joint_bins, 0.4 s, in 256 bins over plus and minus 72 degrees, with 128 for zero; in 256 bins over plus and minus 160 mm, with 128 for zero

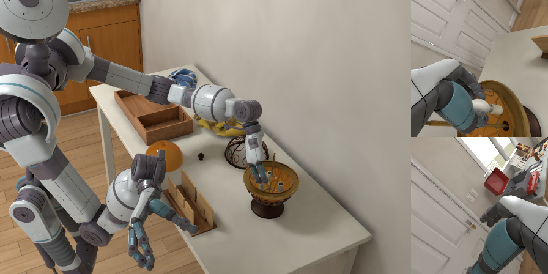R joints 30 -1 22 133 -63 -81 101, 489 -587 479, 69 -68 -25, -70 -72 0, 119, tips 21 -14 152, 30 130 154, 6 130 155. L joints 62 25 -51 81 71 -63 -60, 793 14 186, 38 -1 -93, 1 100 -1, 23, tips 22 -37 153, 33 -80 154, 9 -80 154. Torso joints 562. Base. Camera 558 -1369 1379, 1 80 -59, 100 1 2

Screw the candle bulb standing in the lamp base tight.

128 128 128 128 128 128 128 255 128 128 128 128 128 128 128 128 128 128 128 128 128 128 128 129 58 129 140 131 129 121 129 128 121 130 128 128 128 128
